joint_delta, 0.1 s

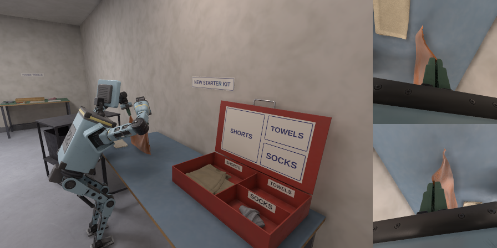R joints 144 50 -75 112 107 -104 -24, 450 -221 1141, 25 8 -97, -97 0 -25, 2. L joints 152 51 -85 112 110 -98 -27, 453 219 1142, 25 -10 -96, 97 -1 26, 2. Torso joints 367. Base. Camera -195 -1688 1561, 57 78 -26, 81 -59 1

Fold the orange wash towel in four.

R481499493494493506492498 L481498493494494505493498 B500500500
